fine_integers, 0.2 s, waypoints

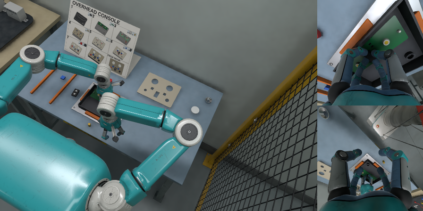R 286 -98 191, 0 0 -100, 0 100 0, 55, tips 0 -34 123, 34 0 123, 0 34 123, -34 0 123. L 485 72 27, 0 -1 -100, 0 -100 1, 12, tips 0 13 122, 16 0 122, 0 -12 121, -16 0 122. Base. Camera -54 -369 1166, 49 14 -86, 45 -88 12
28607,-9774,19080,14,-31391,-5,5457,0,-3375,12331,3421,0,12281,0,3421,12280,-3421,0,12280,48547,7198,2662,31336,22,-33,1150,0,1271,12182,1643,0,12157,0,-1219,12150,-1643,0,12157,0,0,0

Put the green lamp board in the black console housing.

28600,-9770,19082,14,-31400,-5,5487,0,-3400,12337,3456,0,12287,0,3456,12287,-3456,0,12287,48549,7198,2597,31337,20,-35,1373,0,1471,12180,1797,0,12156,0,-1424,12154,-1845,0,12156,0,-1,5
